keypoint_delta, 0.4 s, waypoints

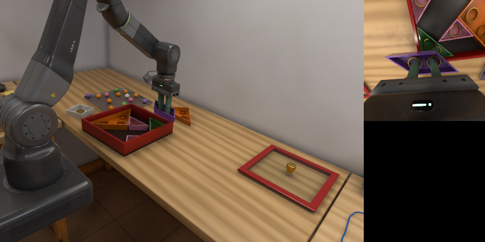R -33 425 959, 0 100 0, -73 0 68, 27. Base. Camera 538, 4 44 90, 100 -9 0

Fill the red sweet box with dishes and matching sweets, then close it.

R415505570496500504500500495 B500500500
